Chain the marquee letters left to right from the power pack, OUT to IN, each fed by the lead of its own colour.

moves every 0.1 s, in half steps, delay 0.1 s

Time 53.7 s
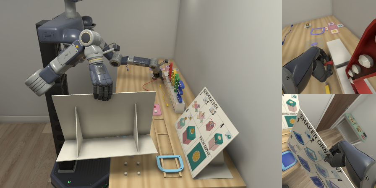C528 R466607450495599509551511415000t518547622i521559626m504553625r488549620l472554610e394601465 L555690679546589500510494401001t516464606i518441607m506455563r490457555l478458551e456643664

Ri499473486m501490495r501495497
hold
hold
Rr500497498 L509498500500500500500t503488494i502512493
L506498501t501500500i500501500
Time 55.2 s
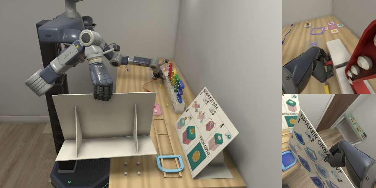C528 R467607449494599509551511415000t518547622i520559626m503553625r488548619l472554610e394602465 L555690679546589499511494401007t517469606i518438607m507456571r490459561l479461556e456643664

L496500503m500500502
Lr500500502l501500502
Lr500500502
Lr500501501l500500502
L495492502t500502500i499499500r500501501
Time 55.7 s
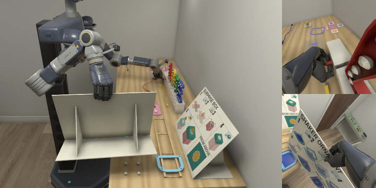C528 R467607449494599509551511415000t518547622i520559626m503553625r488548619l472554610e394602465 L555690679546589499511494401007t517469606i518437608m507456574r490459566l479461559e456643664

L487480500l500500501
L471464499500508500500e477512520
L454446497500520500500
L437446493502534501500
L424464486503548499500
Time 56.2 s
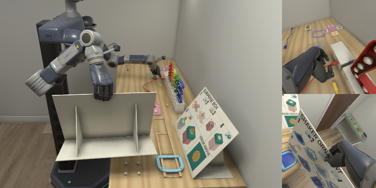C528 R467607449494599509551511415000t518547622i520559626m503553625r488548619l472554610e394602465 L545679677545589493496495400009t517470606i518436608m507456574r490460566l478461559e445649669

L416484480503556499500
L415496473503560499500e385548484
L417504469503560499500e388542464
L418508467501560498500e397536439
L421512469501558498500e413528420
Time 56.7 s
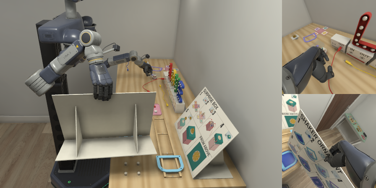C528 R467607449494599509551511415000t518547622i520559626m503553625r488548619l472554610e394601465 L522679669536589473444497417009t517470606i518436608m507456574r490460566l478461559e415662661

L427514472504554497500e435520407
L442514477504544497500
L460510486501528498500
L476508495500516500500
hold
